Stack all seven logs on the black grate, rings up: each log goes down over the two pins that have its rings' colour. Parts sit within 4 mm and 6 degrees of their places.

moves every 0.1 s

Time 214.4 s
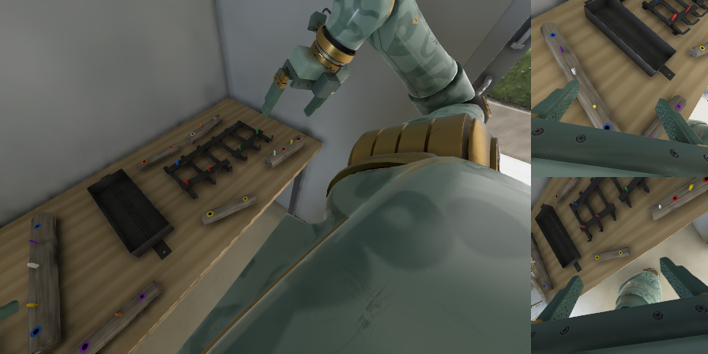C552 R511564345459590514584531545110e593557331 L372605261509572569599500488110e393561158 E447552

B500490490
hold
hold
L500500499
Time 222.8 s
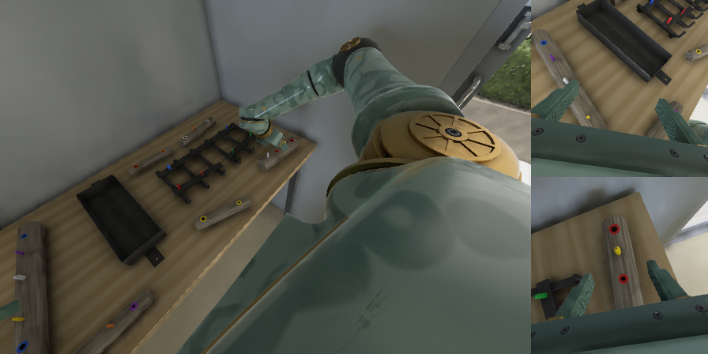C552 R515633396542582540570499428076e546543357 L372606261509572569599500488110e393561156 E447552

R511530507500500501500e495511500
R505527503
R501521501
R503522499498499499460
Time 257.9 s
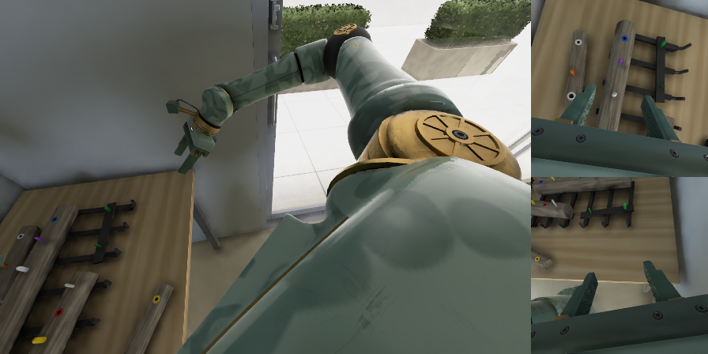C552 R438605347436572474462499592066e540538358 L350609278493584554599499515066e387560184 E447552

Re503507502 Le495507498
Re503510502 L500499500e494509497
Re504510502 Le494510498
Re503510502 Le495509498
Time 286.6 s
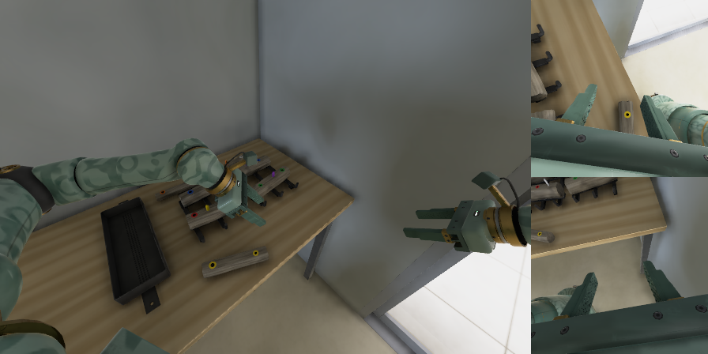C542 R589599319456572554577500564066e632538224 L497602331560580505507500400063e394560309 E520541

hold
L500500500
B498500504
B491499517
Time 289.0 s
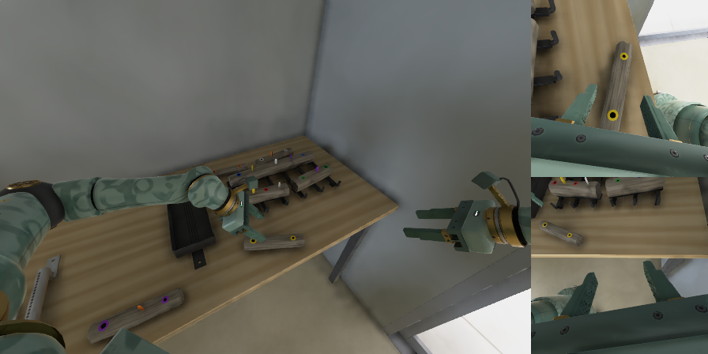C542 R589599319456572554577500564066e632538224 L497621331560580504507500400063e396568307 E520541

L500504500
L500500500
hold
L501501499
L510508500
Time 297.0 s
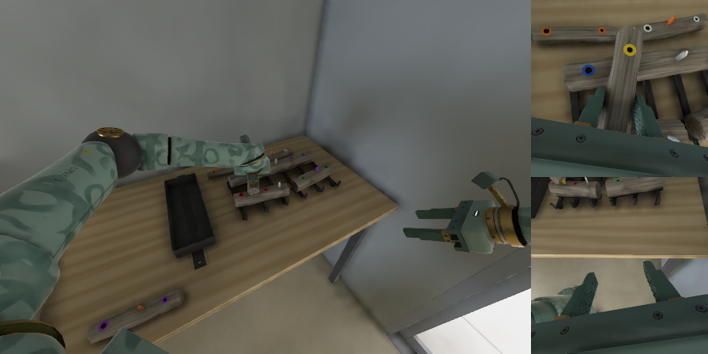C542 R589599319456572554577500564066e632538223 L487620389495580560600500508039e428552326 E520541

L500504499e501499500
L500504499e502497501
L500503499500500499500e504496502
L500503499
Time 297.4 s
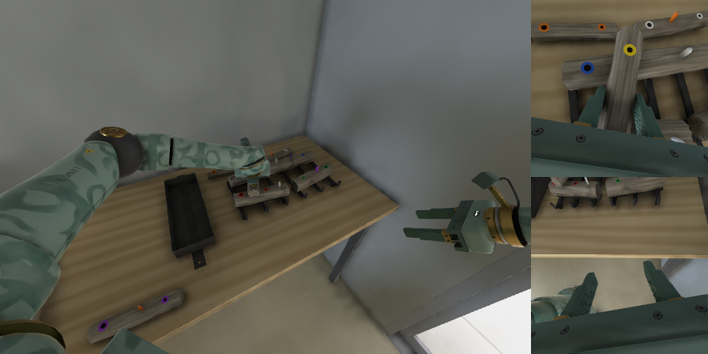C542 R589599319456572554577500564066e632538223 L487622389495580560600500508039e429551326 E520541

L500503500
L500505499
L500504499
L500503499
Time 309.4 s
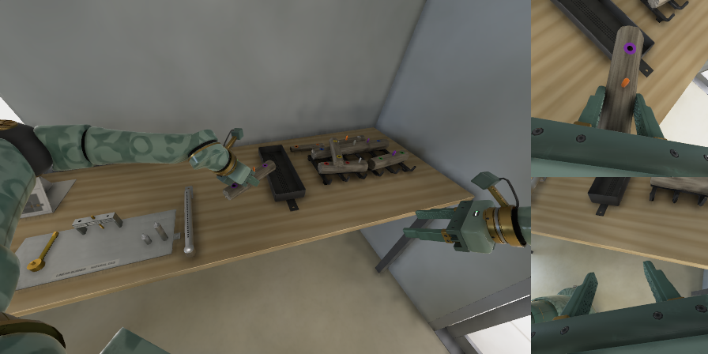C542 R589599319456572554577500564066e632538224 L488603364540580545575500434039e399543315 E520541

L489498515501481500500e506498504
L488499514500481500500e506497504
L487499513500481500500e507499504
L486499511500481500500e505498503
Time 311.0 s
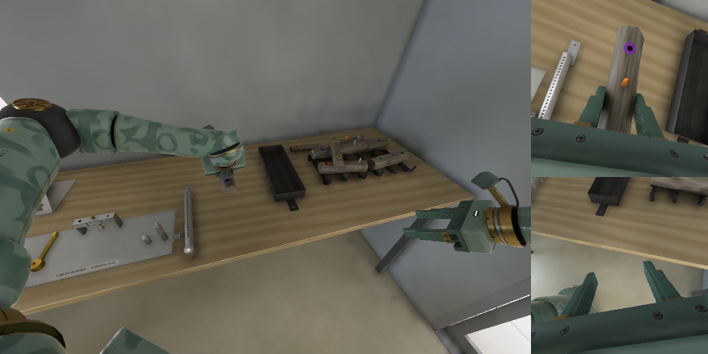C542 R589599319456572554577500564066e632538224 L464603373477580555592500539039e411537321 E520541

L487498490500481500500e511493504
L487499489500481500500e509493503
L488499488500481500500e511488503
L490498487500481501500
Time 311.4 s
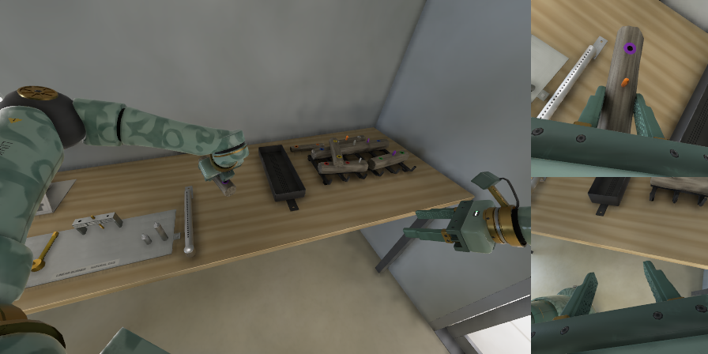C542 R589599319456572554577500564066e632538224 L459603369463580547578500563039e414533323 E520541

L491498486500480501500
L492499485500480500500
L493499483500481500500
L494499482500481500500
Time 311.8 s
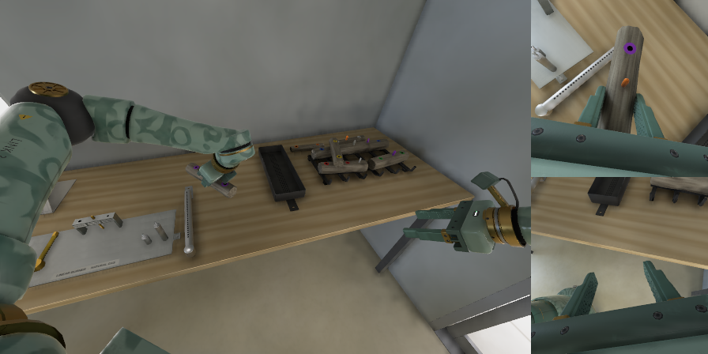C542 R589599319456572554577500564066e632538224 L456603362451580534557500582039e418532324 E520541

L495499481500481500500
L496499482500482500500
L498499484500485500500
L499499488500489500500
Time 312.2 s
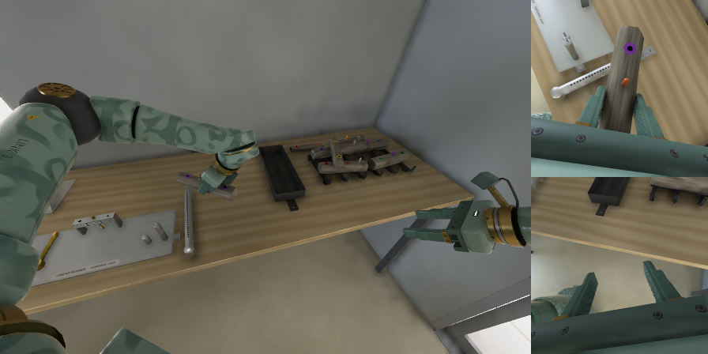C542 R589599319456572554577500564066e632538224 L454603356444580522536500593039e420533324 E520541

L500498493500494500500
hold
hold
hold
B501500499
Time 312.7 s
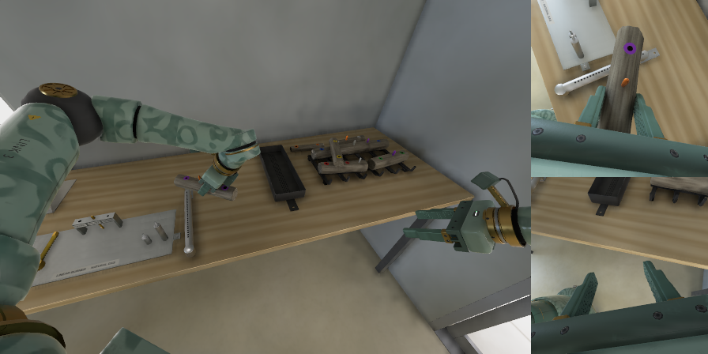C542 R589599319456572554577500564066e632538224 L454603355443580520533500594039e421533325 E520541

B503499497
L500499499500500501500 B506497494
B510496490
B513495487
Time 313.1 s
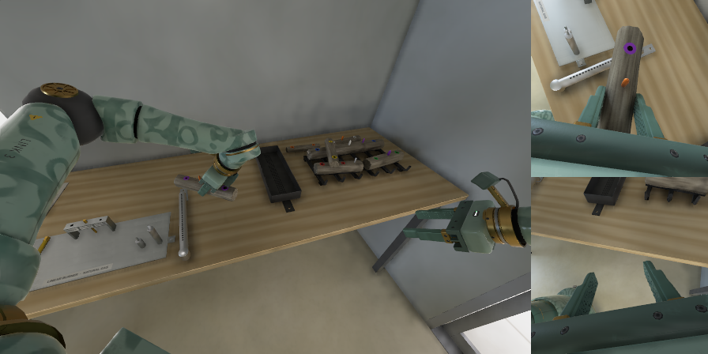C542 R589599319456572554577500564066e632538224 L454603355443580520533500594039e420533324 E520541

B516494484
B518492482
B521491479
B523491477
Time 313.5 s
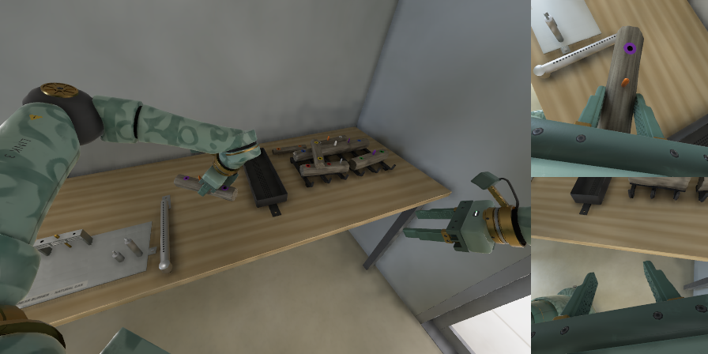C542 R589599319456572554577500564066e631538224 L454603355443580520533500594039e419533323 E520541

B525490474
B526489473
B526489473
B527489473
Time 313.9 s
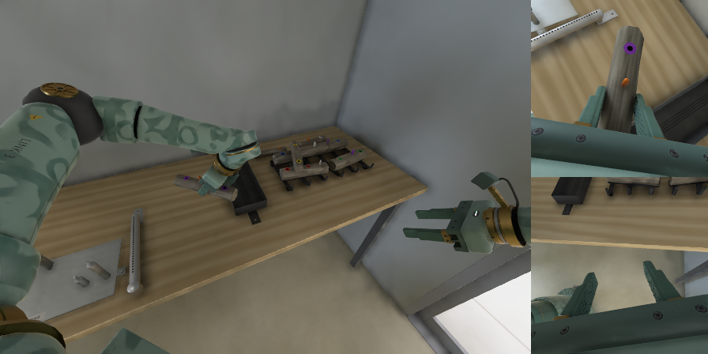C542 R589599319456572554577500564066e631538224 L454603354443580520533500594039e419533323 E520541

B527489472
B527489472
B526489473
B525489475
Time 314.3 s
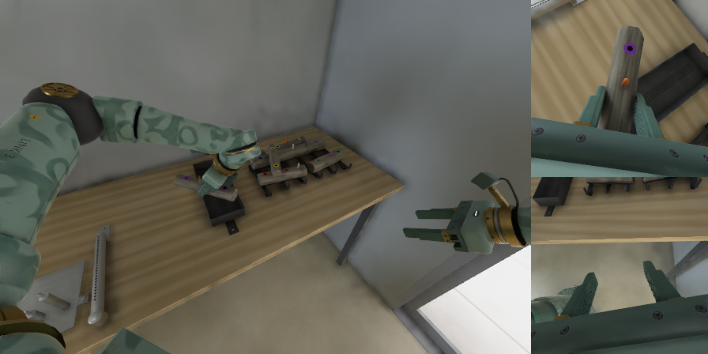C542 R589599319456572554577500564066e631538224 L454603354443580520533501594039e419533323 E520541

B523490477
B521492479
B518493481
B515494484
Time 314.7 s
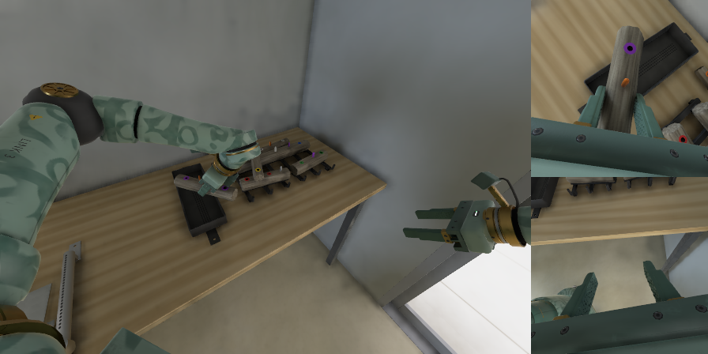C542 R589599319456572554577500564066e632538224 L454603354443580519533501594039e420533323 E520541

B513495487
B510496490
B507497493
hold
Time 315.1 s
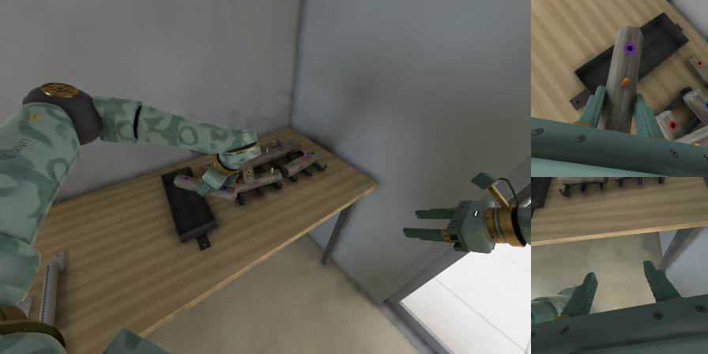C542 R589599319456572554577500564066e632538223 L454603354443580520533501594039e420533324 E520541

B502500498
B503500497
B507500494
B510499491
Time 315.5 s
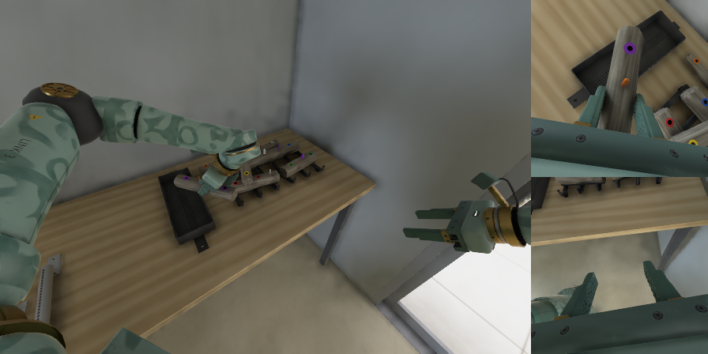C542 R589599319456572554577499564066e632538224 L454603355443580520533500594039e420533324 E520541

B513499487
B516499484
B519499482
B521499480
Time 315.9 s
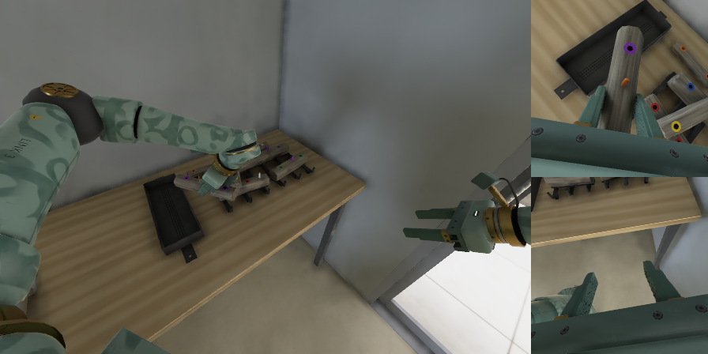C542 R589599319456572554577499564066e632538224 L454603354443580520533500594039e420533323 E520541

B522499478
B524498476
B526498475
B527498474
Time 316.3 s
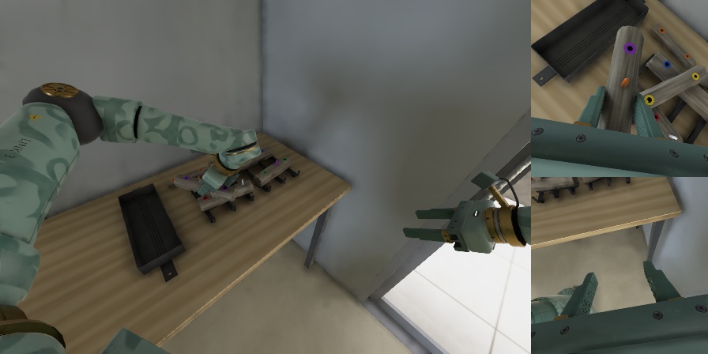C542 R589599319456572554577499564066e632538224 L454603355443580520533500594039e421533325 E520541

B527498473
B528498473
L500498499 B528498474
B527498474
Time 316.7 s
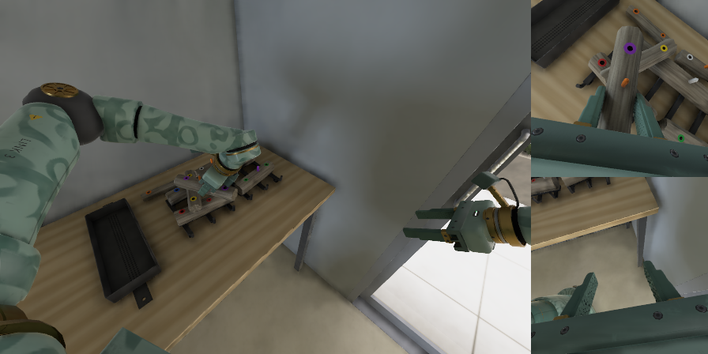C542 R589599319456572554577500564066e632538224 L454603355443580520533500594039e419533323 E520541

B526498475
B525499476
B523499477
B521499479
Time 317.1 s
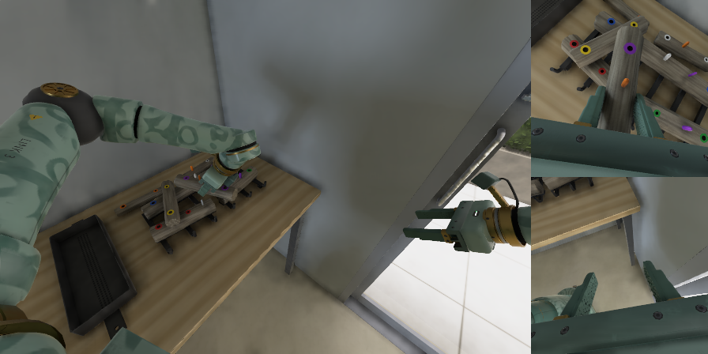C542 R589599319456572554577500564066e632538223 L454603354443580520533501594039e420533323 E520541

B519499482
B517499484
B514499487
B511499490
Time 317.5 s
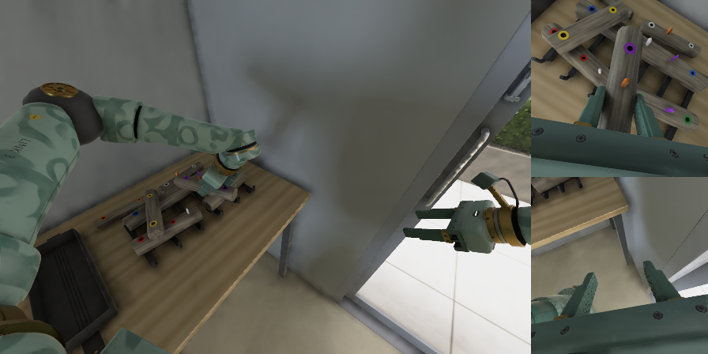C542 R589599319456572554577500564066e632538223 L454603354443580519533501594039e420533324 E520541

B507500493
B504500495
hold
hold
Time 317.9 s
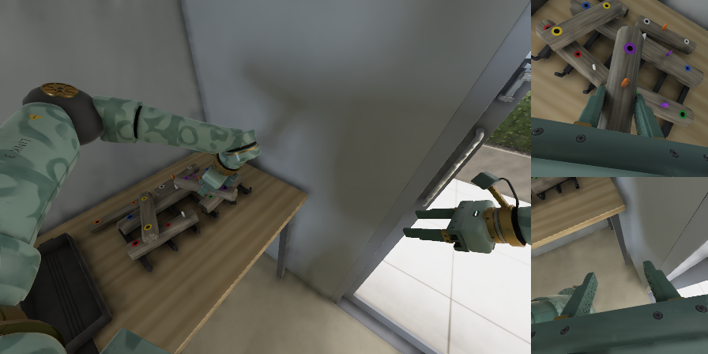C542 R589599319456572554577500564066e632538224 L454603355443580520533500594039e421533325 E520541

hold
L495499514
L490499531
L487499544
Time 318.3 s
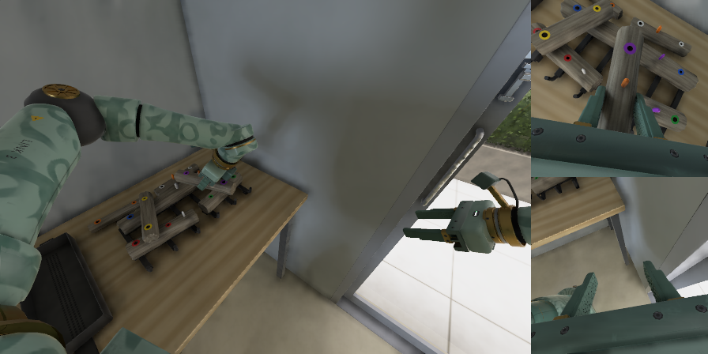C542 R589599319456572554577500564066e632538224 L452603363443580519533501594039e421533325 E520541

L485499550
L485503552501499500500
L486510548
L489519537
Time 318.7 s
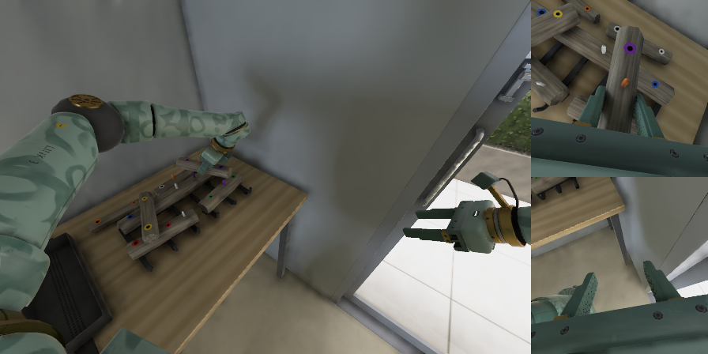C542 R589599319456572554577500564066e632538224 L446606383443580518531501595039e426537326 E520541

L492524525
L496523513
L499518505
L500510500
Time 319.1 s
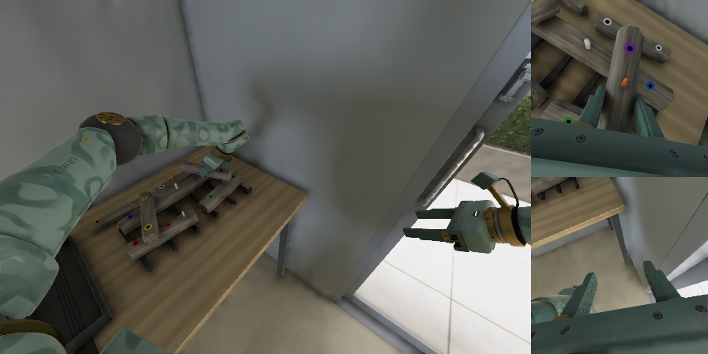C542 R589599319456572554577500564066e632538224 L444615388443580519532500595039e431545327 E520541

hold
L500499499
hold
hold
L501500500
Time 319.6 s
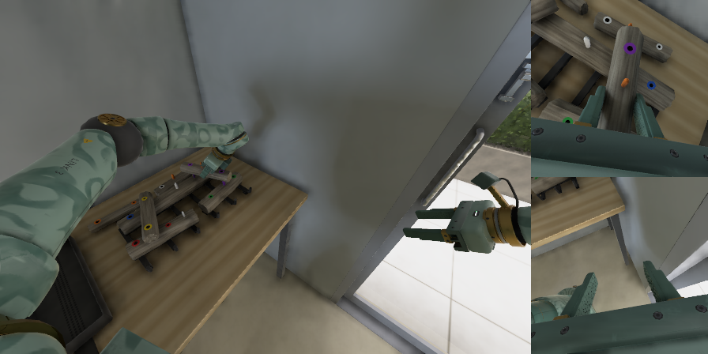C542 R589599319456572554577500564066e632538224 L444616388443580519532500595039e431546327 E520541

L501502500500500501500
L500504500
L500504500
L500503499
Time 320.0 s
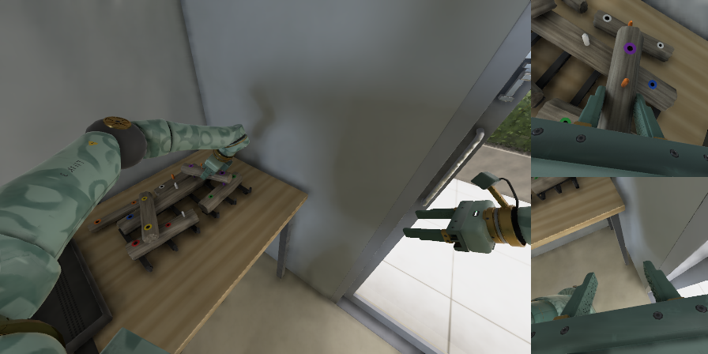C542 R589599319456572554577500564066e632538224 L444618388442579519532501595039e432547327 E520541

L501503499
L500504499
L500504499
L500504499
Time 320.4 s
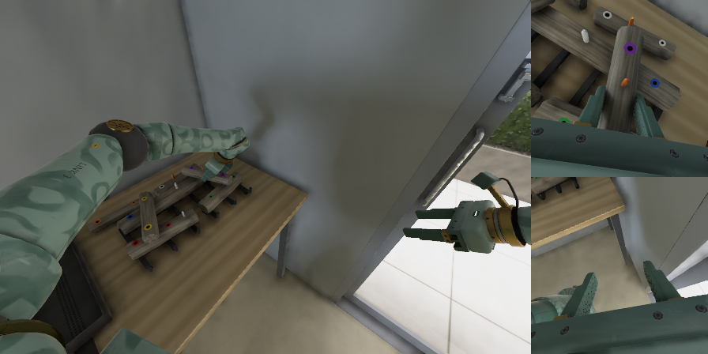C542 R589599319456572554577500564066e632538224 L444620388442579519532501595039e432548327 E520541

L500504500
L500504500
L500504499
L500504499
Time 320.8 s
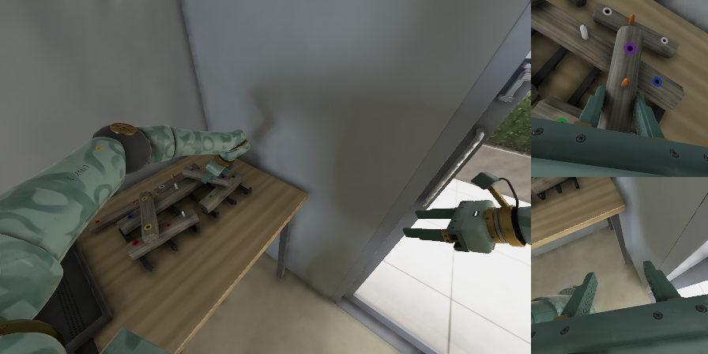C542 R589599319456572554577500564066e632538224 L444622388442579519532501595039e433550327 E520541

L500504499
L500503499
L500504499
hold
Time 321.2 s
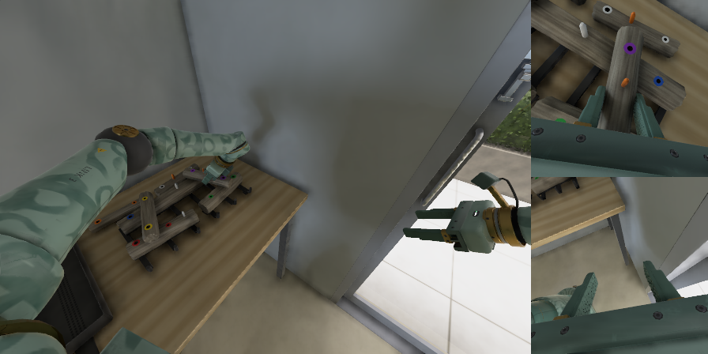C541 R589599319456572554577500564066e632538224 L444623389442579519532500595039e433551327 E520541

L500499500
hold
hold
hold
hold
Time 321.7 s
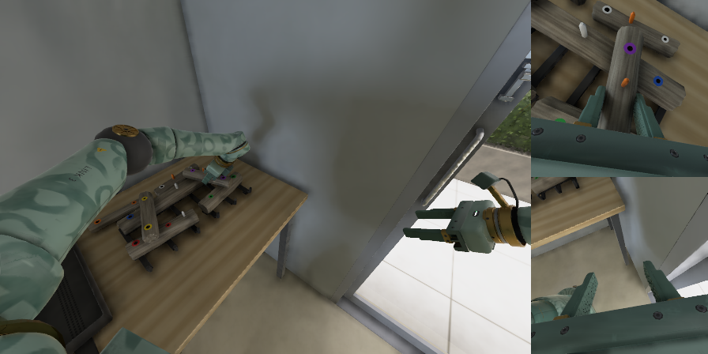C542 R589599319456572554577500564066e632538224 L444623388442579519532501595039e433551327 E520541

hold
L500500499500500500515
hold
hold
hold
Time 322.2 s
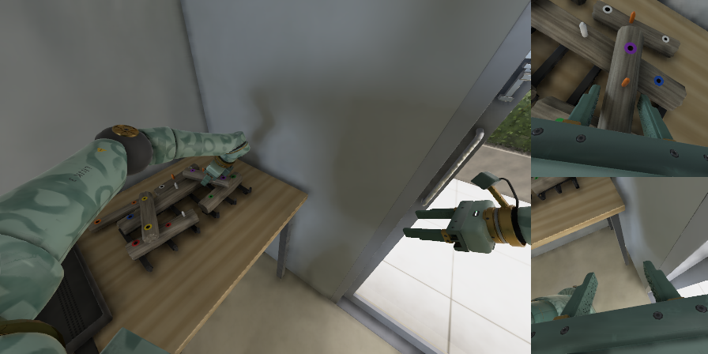C542 R589599319456572554577500564066e632538224 L444623388442579519532501595054e433551327 E520541

L500496500
L500482500
L499466500500501500500
L496454503500503499500
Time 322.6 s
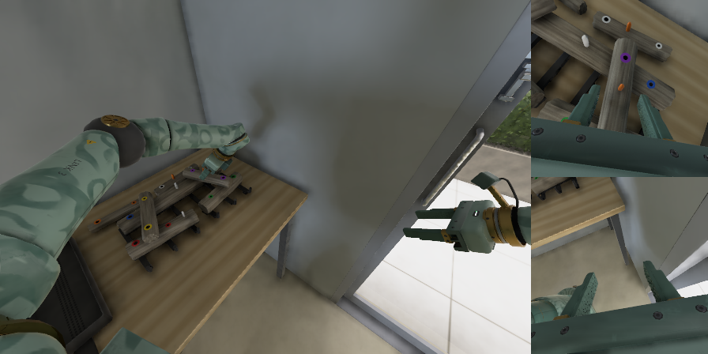C542 R589599319456572554577500564066e632538224 L444614389442579520533500594054e431546327 E520541

L493453508499507499500
L487467515499512498500
L484485519499517498500
L482496520499519497500
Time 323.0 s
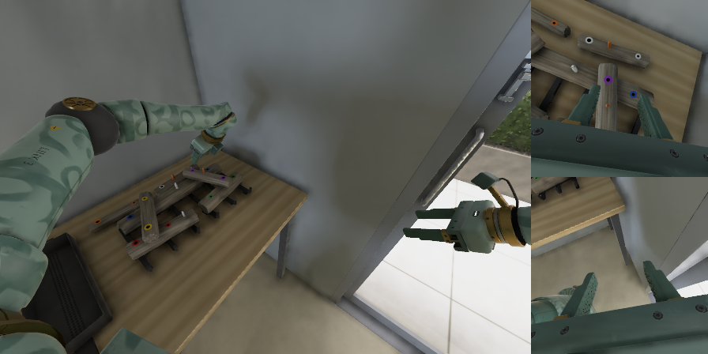C542 R589599319456572554577500564066e632538224 L440603394448581527547501588054e423538326 E520541

L484499519498520497510
L485500516498520497500
L486500513498519498500
L486500511499519498500
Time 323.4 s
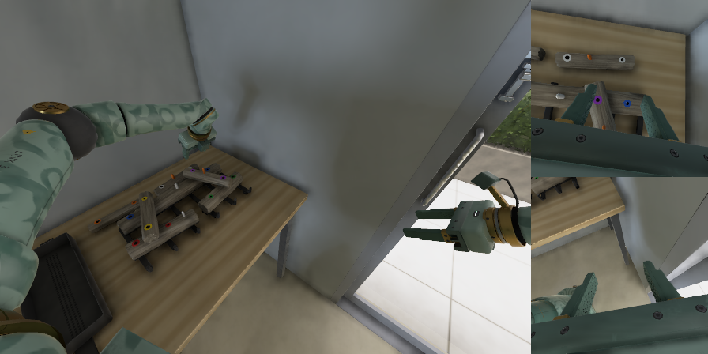C542 R589599319456572554577500564066e632538224 L433603402462584538572501569064e415539323 E520541

L486500509498520498500
L487500506498520498500
L487500504498519498500
L487500501497519498500
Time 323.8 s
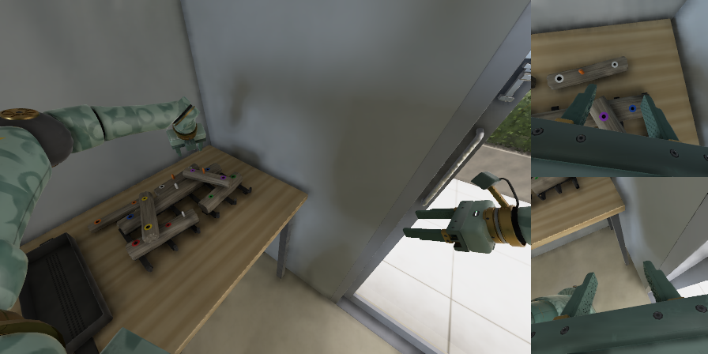C542 R589599319456572554577500564066e632538224 L428603404474586544587501549064e406540319 E520541

L488499499497519498500
L488499497497519498500
L487500495497520499500
L486500492497520499500
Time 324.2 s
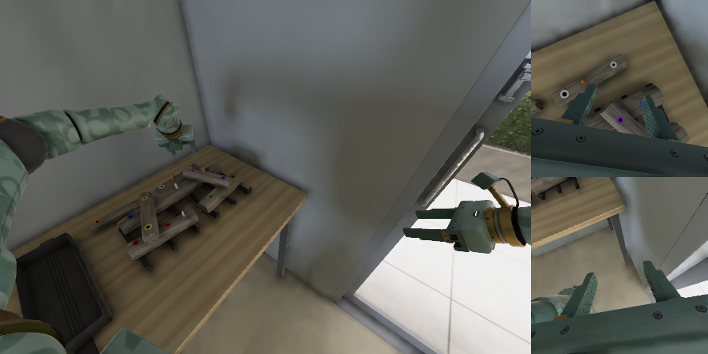C542 R589599319456572554577500564066e632538224 L422603403490589545598501520064e398541315 E520541

L486500490497519499500
L486500488497519500500
L486500486497520500500
L485500484497520500500
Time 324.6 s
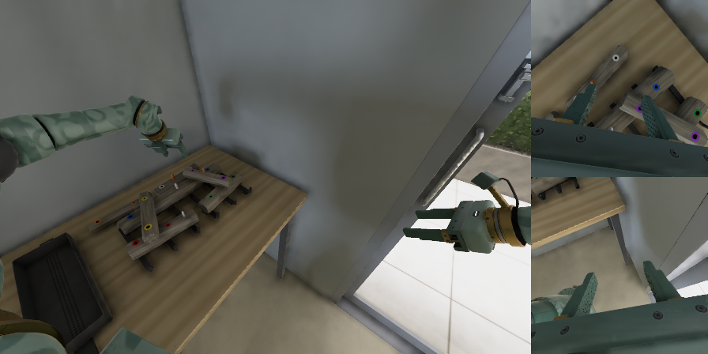C542 R589599319456572554577500564066e632538224 L417604398503591542600500492064e390541309 E520541

L485500483497519500500
L484500481497519501500
L484500480496519501500
L483500479497519501500
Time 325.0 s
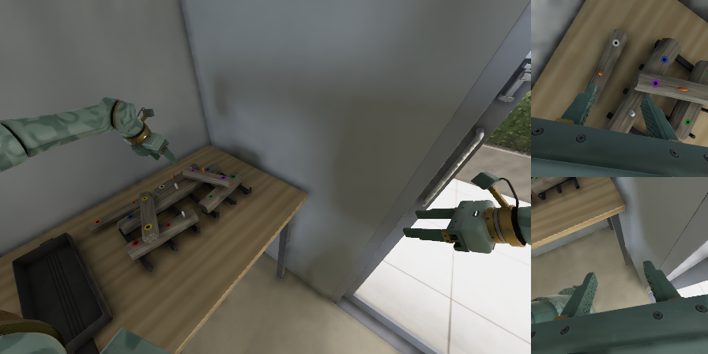C542 R589599319456572554577500564066e632538224 L410604390513593535594500465064e384541303 E520541

L483500478497519501500
L485500481497516501500
L489500486498511501500
L494500492499506501500
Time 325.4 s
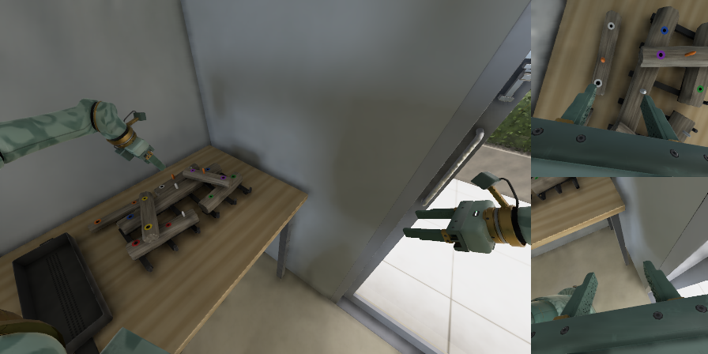C542 R589599319456572554577500564066e632538224 L404604383518594529585500447064e380541297 E520541

hold
hold
hold
B502501500
B507504500
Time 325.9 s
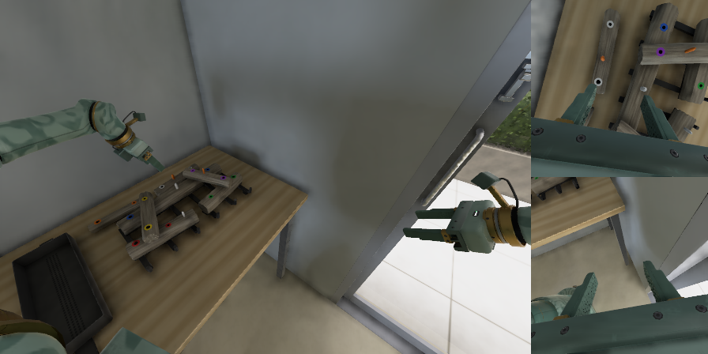C541 R589599319456572554577499564066e632538224 L404604383518594529584501446064e379542297 E520541

B513507499
B518510498
B522513498
B524514498
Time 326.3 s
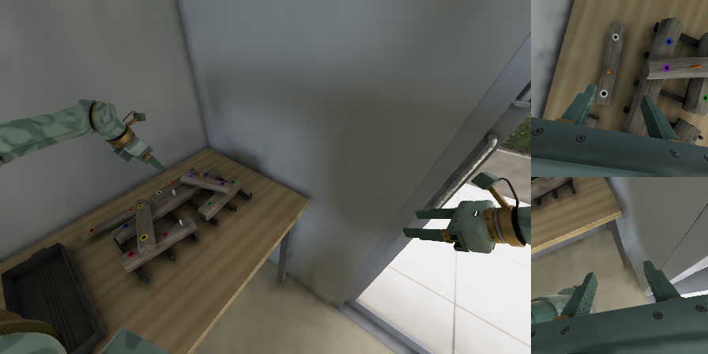C542 R589599319456572554577500564066e632538222 L404604383518594529584501446064e380541296 E520541

B523513499
B520511499
B515508499
B509505499
